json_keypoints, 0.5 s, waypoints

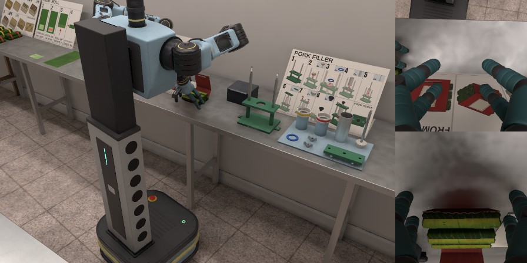R 351 37 806, 36 6 -93, -17 99 0, 112, tips 19 -66 131, 19 66 131, -19 66 131, -19 -66 131. L 343 240 910, -34 -6 -94, -17 98 0, 50, tips 19 33 131, 19 -33 131, -19 -33 132, -19 33 131. Base. Camera -738 -1045 1639, 61 57 -55, 69 -73 0
{"right": {"points": [307.4, 29.8, 917.2, 362.2, -27.5, 805.6, 339.5, 102.2, 805.5], "thumb": [18.6, -66.1, 130.8], "index": [18.6, 66.1, 130.8], "middle": [-18.6, 65.8, 130.7], "ring": [-18.6, -66.3, 131.0]}, "left": {"points": [383.4, 247.6, 1022.6, 336.9, 274.6, 909.8, 349.0, 206.0, 909.9], "thumb": [18.6, 32.9, 131.3], "index": [18.6, -33.0, 130.6], "middle": [-18.6, -33.1, 131.5], "ring": [-18.6, 33.0, 131.2]}, "base": [0.0, 0.0, 0.000]}

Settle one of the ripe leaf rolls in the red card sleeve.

{"right": {"points": [306.3, 30.1, 914.5, 360.9, -22.2, 803.2, 339.9, 97.8, 803.1], "thumb": [18.6, -58.1, 132.8], "index": [18.6, 59.1, 132.8], "middle": [-18.6, 59.8, 132.7], "ring": [-18.6, -59.3, 133.0]}, "left": {"points": [383.0, 247.4, 1022.7, 336.5, 274.7, 909.9, 348.7, 205.7, 910.0], "index": [18.6, -33.3, 130.6], "middle": [-18.6, -33.5, 131.6], "ring": [-18.6, 32.6, 131.0]}, "base": [-0.1, 0.1, 0.000]}
